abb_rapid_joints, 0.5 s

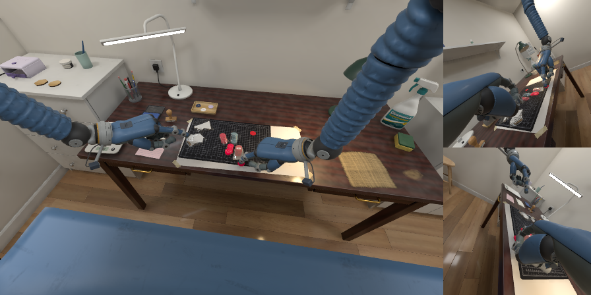R joints 114 -3 2 111 -58 41 -4, 582 -104 12, 13 5 -99, 42 90 10, 0, tips 56 124 151, 50 175 194, 9 64 103, -19 60 95. L joints 122 50 0 111 -103 43 6, 574 324 106, 30 -39 -87, -52 70 -49, 0, tips 56 -124 151, 50 -176 193, 9 -65 103, -18 -60 95. Torso joints 293. Camera 96 16 703, 64 9 -76, 15 -99 0
T_ROB_R: MoveAbsJ [114.2,-2.8,1.6,110.5,-57.9,41.2,-4.3], vmax, fine, tool0;
T_ROB_R: g_MoveTo 0.0;
T_ROB_R: Set_thumb [55.6,123.9,150.9];
T_ROB_R: Set_index [49.9,175.4,193.5];
T_ROB_R: Set_middle [9.3,64.2,103.1];
T_ROB_R: Set_ring [-18.5,59.9,94.8];
T_ROB_L: MoveAbsJ [122.0,50.3,0.4,110.7,-102.6,42.5,6.1], vmax, fine, tool0;
T_ROB_L: g_MoveTo 0.0;
T_ROB_L: Set_thumb [56.0,-123.7,151.3];
T_ROB_L: Set_index [49.7,-175.6,193.2];
T_ROB_L: Set_middle [9.3,-64.6,103.1];
T_ROB_L: Set_ring [-17.9,-60.1,95.1];
Set_torso [292.9];

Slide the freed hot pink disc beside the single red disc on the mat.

T_ROB_R: MoveAbsJ [113.1,3.2,-1.5,103.0,-71.9,39.1,5.6], vmax, fine, tool0;
T_ROB_R: Set_thumb [55.5,123.9,150.8];
T_ROB_R: Set_index [49.6,173.9,194.1];
T_ROB_R: Set_middle [9.3,64.2,103.2];
T_ROB_R: Set_ring [-18.5,60.0,94.7];
T_ROB_L: MoveAbsJ [122.5,51.6,-0.4,111.0,-102.4,43.2,5.3], vmax, fine, tool0;
T_ROB_L: Set_thumb [56.0,-123.9,151.1];
T_ROB_L: Set_middle [9.4,-64.6,103.0];
T_ROB_L: Set_ring [-17.9,-60.2,95.0];
